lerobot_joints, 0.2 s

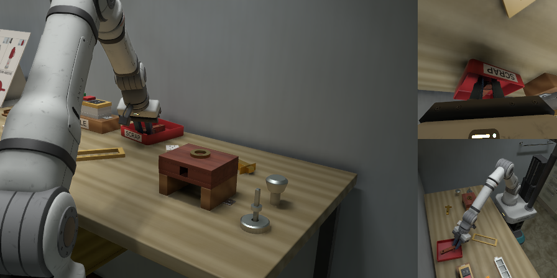R joints -30 36 91 -8 21 13, 673 341 21, 48 22 -85, -41 91 0, 18. Torso joints 386. Camera -210 -453 393, 80 51 -31, 55 -83 4
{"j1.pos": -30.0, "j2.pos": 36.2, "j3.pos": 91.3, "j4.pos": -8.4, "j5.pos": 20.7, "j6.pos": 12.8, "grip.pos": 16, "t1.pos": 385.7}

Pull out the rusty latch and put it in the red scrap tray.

{"j1.pos": -29.8, "j2.pos": 36.6, "j3.pos": 90.5, "j4.pos": -7.9, "j5.pos": 21.3, "j6.pos": 12.1, "grip.pos": 0, "t1.pos": 385.7}
